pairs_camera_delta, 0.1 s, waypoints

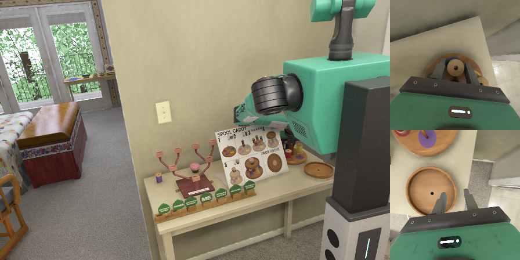R 737 161 1537, -11 77 63, 81 -29 50, 44. L 577 97 1727, 15 66 73, 98 -2 -18, 47. Base. Camera 849, -9 -92 -38

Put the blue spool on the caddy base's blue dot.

R: position x=+0 y=+0 z=+1 rotation rx=+0.3 ry=-0.2 rz=+0.0 | L: position x=-3 y=-36 z=-17 rotation rx=+0.8 ry=-0.2 rz=+0.3 | base forward=+0 left=+0 turn_left=+0.0
